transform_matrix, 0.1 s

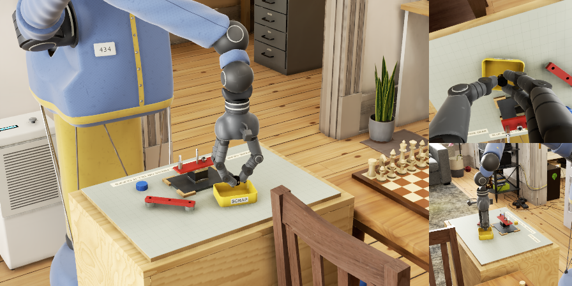R 833 43 77, 0 -1 -100, -24 -97 1, 7, tips 0 -16 177, 15 15 178, -15 13 178. Camera 2249 -755 894, -81 42 -41, 47 88 -1
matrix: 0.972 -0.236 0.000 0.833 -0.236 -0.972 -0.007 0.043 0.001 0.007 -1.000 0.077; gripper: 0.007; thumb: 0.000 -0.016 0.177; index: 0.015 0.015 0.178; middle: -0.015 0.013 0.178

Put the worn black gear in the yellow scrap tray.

matrix: 0.973 -0.232 -0.001 0.833 -0.232 -0.973 -0.006 0.043 0.001 0.006 -1.000 0.074; gripper: 0.000; thumb: 0.000 -0.003 0.172; index: 0.015 0.005 0.174; middle: -0.015 0.004 0.175
